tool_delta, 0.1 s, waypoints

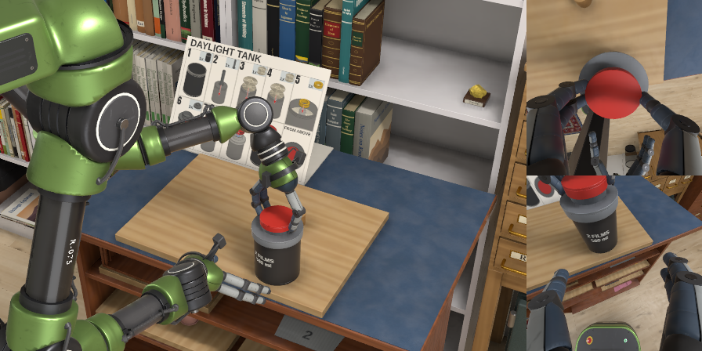R -63 1186 1268, 57 61 55, 69 0 -72, 126, tips 0 -75 145, 12 74 146, -12 74 147. L 24 1138 1402, 0 100 1, 71 1 -70, 67, tips 0 42 145, 12 -42 146, -12 -42 146. Camera 1313, 0 59 81, 100 1 0

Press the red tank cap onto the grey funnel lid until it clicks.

R500501501500500500500t500500500i500500500m500500500 L499500509500500500486t500469493i500526495m500526496
